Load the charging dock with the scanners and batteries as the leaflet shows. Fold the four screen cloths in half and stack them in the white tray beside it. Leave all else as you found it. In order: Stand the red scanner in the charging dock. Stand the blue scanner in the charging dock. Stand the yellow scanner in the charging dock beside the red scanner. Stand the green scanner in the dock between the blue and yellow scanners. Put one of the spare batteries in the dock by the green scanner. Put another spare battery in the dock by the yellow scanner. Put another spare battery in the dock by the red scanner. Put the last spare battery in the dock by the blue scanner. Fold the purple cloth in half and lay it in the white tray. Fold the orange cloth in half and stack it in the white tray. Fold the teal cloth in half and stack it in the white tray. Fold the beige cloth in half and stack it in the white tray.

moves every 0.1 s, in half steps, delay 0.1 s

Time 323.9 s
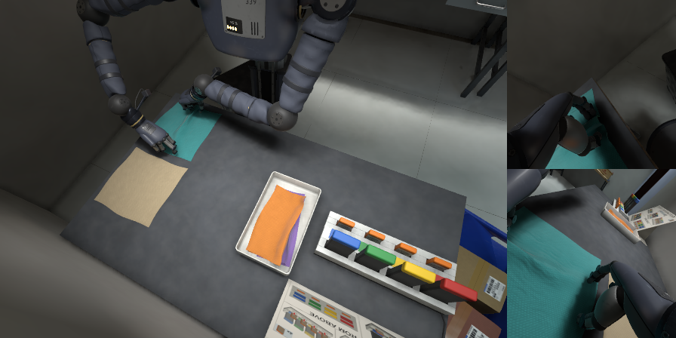C561 R400719400500600499587499450064t515506624i524577625m506592625r490540566l479539560e361626472 L426719446499600501587501450033t516473623i524425625m506425624r490460559l479460554e513667389

Rm500493500r500500497 Lt500496499i500508499m500504500r500499498l500499498
Rt501512499i500496499m500493500r500500497l501501498 Lm500504500r500499499
Rt501512499i500495499m500494500l501501498 Lt500497500i499507500m500503500r500499499l500499499
Rt501512499i500494499m500495500r500500497l501501498 Lt500498500m500502500
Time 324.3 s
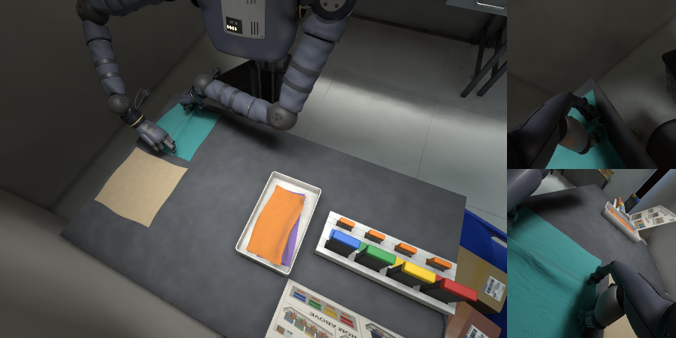C561 R400719400500600500587500450055t515510624i523573625m506588625r490540562l479540556e360626472 L426719446499600501587501450024t516468622i524430625m506430624r490459557l478459552e513667389

Rt500511499i500495500m500494500r500500497l500500498 Lt500497500i499507499m500502500r499499499
Rm500493500l500500498 Lt500497500i500507499m500503500r499499499
Rt500509499i500497500m500493500r500501497l500500498 Lm500503500
Rt501508500i500497500m500492500l500501498 Lt500497500i500506499m500503500r500499499
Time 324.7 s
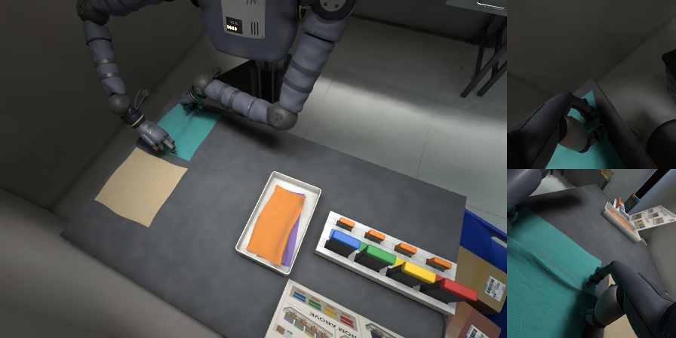C561 R400719400500600499587499450043t515518624i523567624m506586625r490540559l479540554e360626472 L426719446499600501587501450018t516465622i523433625m506432624r490458556l478458551e513667389

Rt501508500i500496500 Lt500497499i499507499m500503500
Rm500492499r500501499l500501499 Lt500497499
Rt500508499i500496500m500493499 Lt500497499i499506499m500502499
Rt501508498i500496499m500494499r499501499 Lm500502500
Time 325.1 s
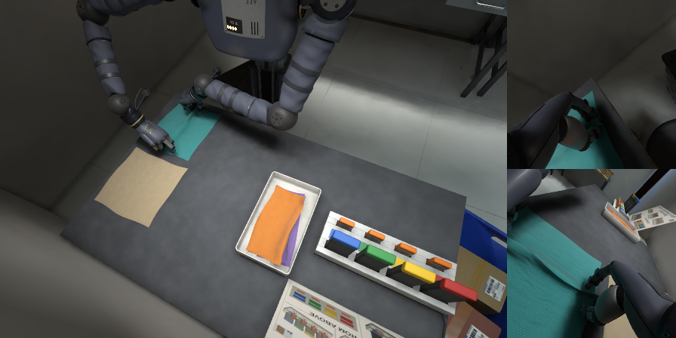C561 R400719400500600499587499450034t515522624i523563624m506580625r490541557l478542552e360626472 L426719446499600501587501450011t516462622i523436625m506436624r490457556l478458551e513667389

Rt501508499i500496500m500496500r499501499l500500499 Li500505499
Rt501508499m500497500
Ri500498500m500497500r500501499 Lt500498500i500505499m500501500
Rt501509499i500497500m500497500 Lm500502499
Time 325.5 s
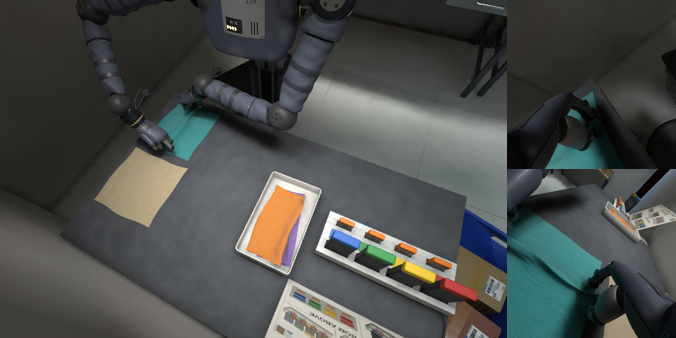C561 R400719400500600500587500450027t515524624i523559624m506574624r490542556l478542551e360626472 L426719446499600501587501450008t516461622i523438625m506437624r490457556l478458551e513667389

Rt501510498i499496499m500497500 Li499505499
Lt500498500
Rt501511498i500497499m500497500 Lm500502500
Lt500497499i500505499
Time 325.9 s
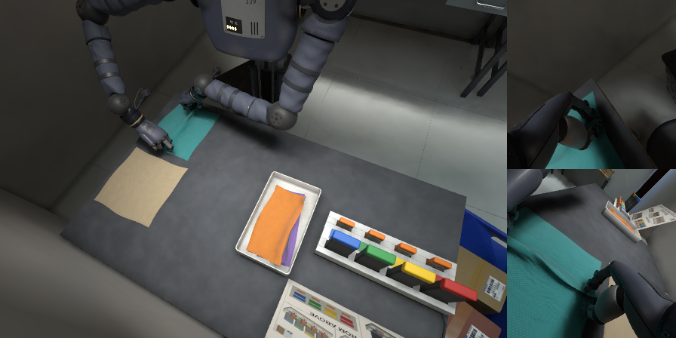C561 R400719401500600500587500450023t515525624i523556624m506571624r490543556l478542551e360626472 L426719446499600501587501450007t516461622i523439625m506438624r490457556l478458551e513667389

Li500506499
Ri500499500m500498499 Lt500496499m500502500
Rt500507499m500497500
Ri500498500 Li499506498
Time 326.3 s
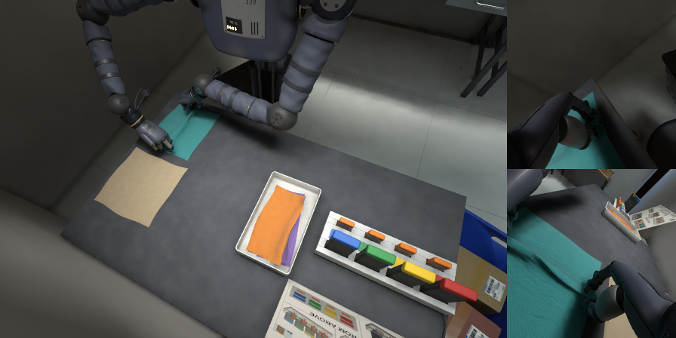C561 R400719400500600500587500450016t516531623i523553623m506569624r490543556l478542551e360626472 L426719446499600501587501450006t516460622i524439626m506439624r490457556l478458551e513667389

Lt500496499i499507498m500503499
Rt500508499i499497500m500498500
Rt500508498m500497499
Ri499497500
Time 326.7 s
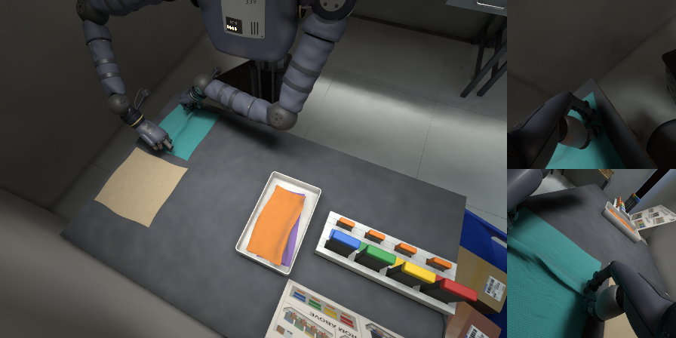C561 R400719400500600500587500450013t516532624i523552624m506567624r490543556l478542551e360626472 L426719446499600501587501450005t515460622i524440625m507440624r490457556l478458551e513667389

Rt500509497i500496499m500497499 Lt501495499
Rt501508498
Rm500499500
Rt500508498 Li499507498m499503499
Rt500511497i499496498m500499500 Lt501493498i499508498m499504499
Rt501514496i498494498m500497499 Lt501489496i498510497m499506498
Rt501515496 Lt501488496i498510497
Ri498493498m500497500 Li498510497m500506498
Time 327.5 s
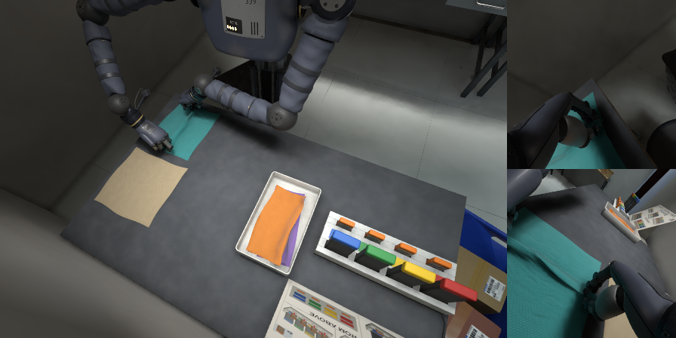C561 R400719400500600500587500450008t516534623i523551624m506562623r490543556l478542551e360626472 L426719446499600501587501450003t515459623i524441626m506441624r490457556l478458551e513667389

R502504501t502514496m500498500 Lt502489496
Ri499491497m500498500 L504504497i498511497
Rt502514495m500498499 Lt502490496
R502504501m500498500 L504502497t502490496m500505498
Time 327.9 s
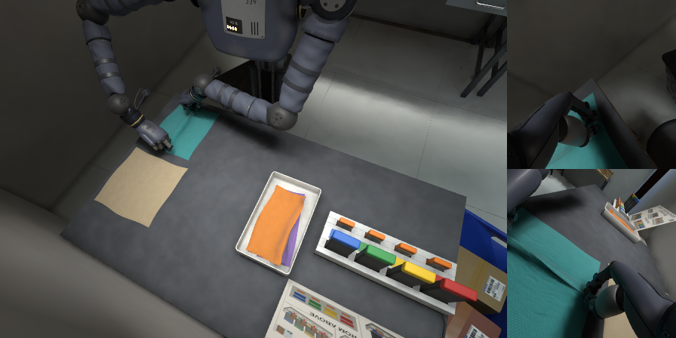C561 R400719400500600500587499450004t515537623i523552625m506560623r490543556l478542551e360625472 L426719446499600501587501450000t514457622i524443625m506443624r490457556l478458551e513667389

Rt501514495i497491497 Li499509497
hold
R501502503i497491497m500499500 L501500498t502489496i498509497m500506498
R499502502t502514495i497490496m500498499 L501498498
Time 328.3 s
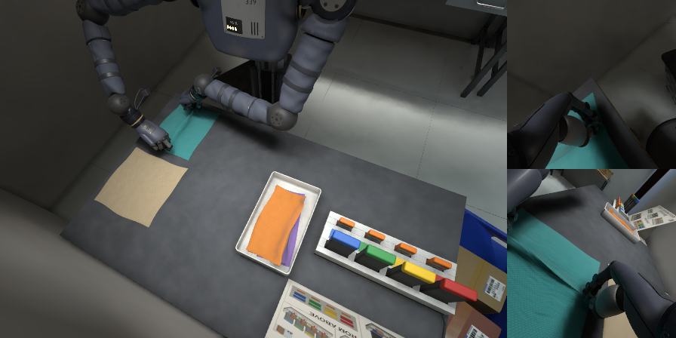C561 R400719400501600500587499450001t515538623i524550625m506558623r490543556l478542551e360625472 L426719446500600500587500450000t514457622i524444626m506443624r490457556l478458551e513667389

R500500500 L500496500e506508510
R500496500 L500494500i498509496
R500492500m500499500 L500490500t503488495m499506497
R500488500 L500488500
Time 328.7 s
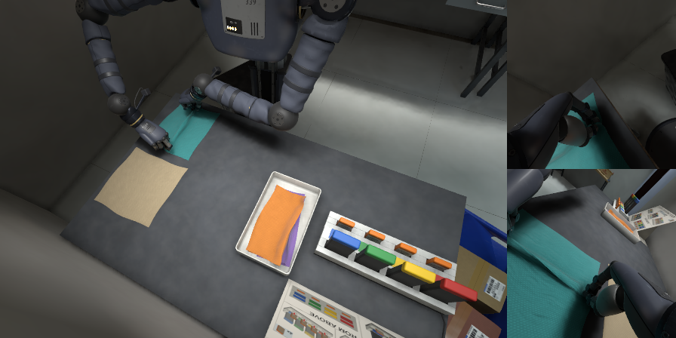C561 R400718400501600500587499450000t514545621i523546624m506557622r490543556l478542551e360625472 L426718446500600500587500450000t514457622i523444626m507444624r490457556l478458551e514668390

R500488500t503507498 L499486502
R500488500 L499486502
R501488498t504507498m500498499 L500488500
R501492498m500497499 Lt503488496
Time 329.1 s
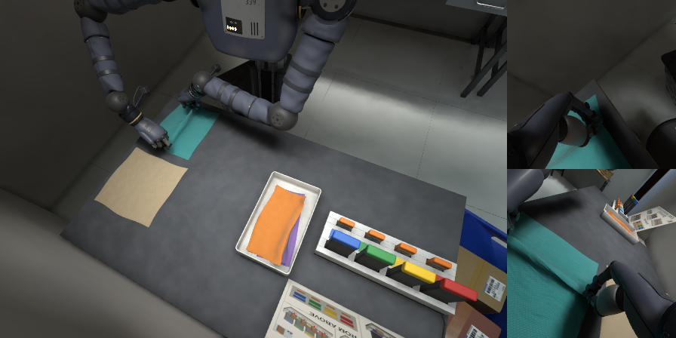C561 R400716400500600500587500450000t513545621i523546624m506557623r490543556l478542551e360623473 L426715446500600500587500450000t514457622i523444625m506444624r490457556l478458551e514668390

Rt504507497i498493497
hold
Rt503496503i501500500m500500502r500498510l501497509
hold
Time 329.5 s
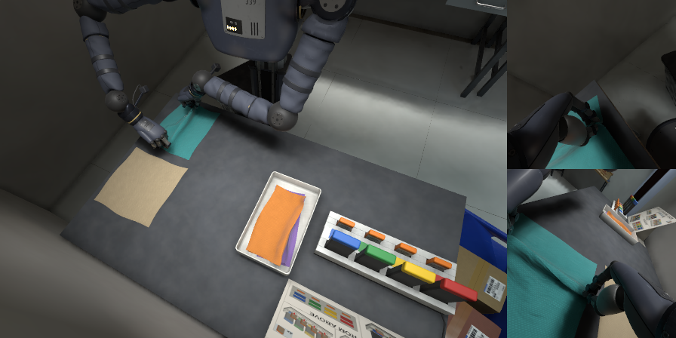C561 R400715400500600500587500450000t513546621i523546624m506557623r490543556l478542551e360623473 L426715446500600500587500450000t514457623i523444625m506444624r490457556l478458551e513667389

Rt503488503i501512501m500504502r500499506l500499505
R502496501t502481502i501521502m500512501r500500502l500500502
R504490502t502478501i500523501m500517500r500500502
R505490503t500484500i499514500r500500502
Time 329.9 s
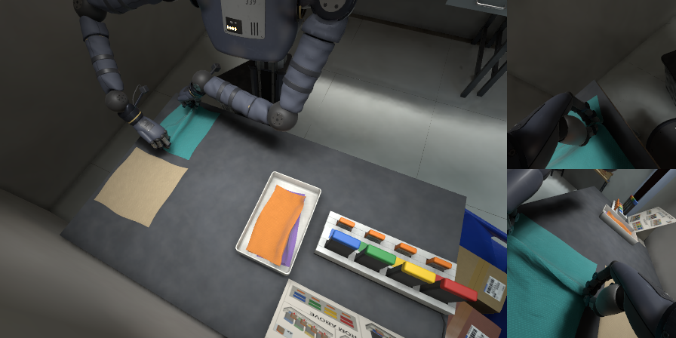C561 R400714400501600500587499450008t515535624i524556625m506561625r490541564l478539558e360623473 L426715446500600500587500450000t514457623i523444625m506443624r490457556l478458551e513667389

R505494503i499509499m500507500r500500501
R505498503
Ri500504500
R504502502
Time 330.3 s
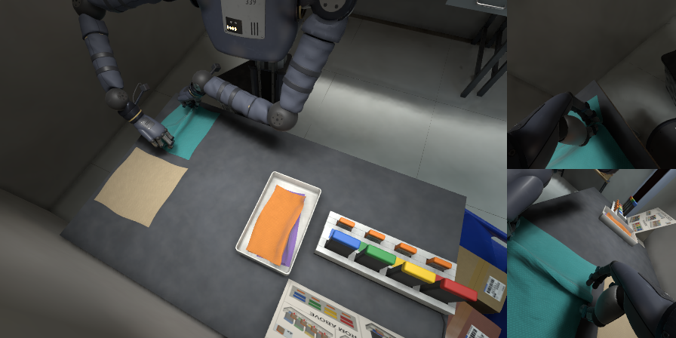C561 R401713401500600500587499450039t515520624i524573625m506574625r490541566l478539559e359622473 L426715446500600500587500450000t514457623i523444625m506443624r490457556l478458551e513667389

R502504501
R502508501500498500500
R500510500
R502514501
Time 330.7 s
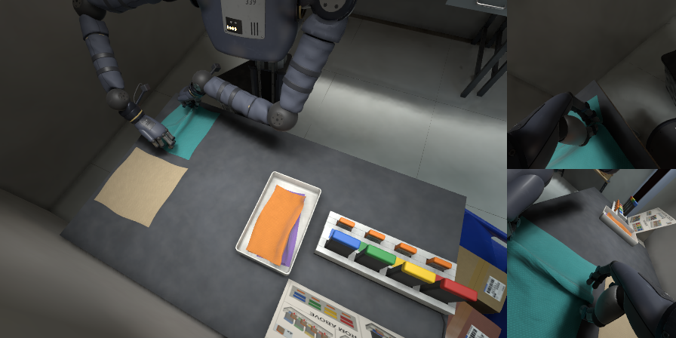C561 R402714401500600500587499451040t515519624i524574625m506574625r490541566l478539559e360622473 L426715446500600500587500450000t514457623i523444625m506443624r490457556l478458551e513667389

R500518500
R500518500
R500514500
R500510500
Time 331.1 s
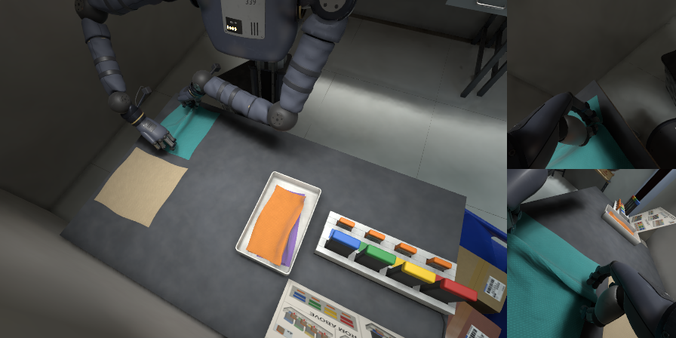C561 R402717401501600500587499451040t515519624i524574625m506574625r490541566l478539559e360625472 L426715446500600500587500450000t514457623i523444625m506443624r490457556l478458551e513667389

R500506500
hold
hold
hold
R505502498t500505500i500495500m500495500
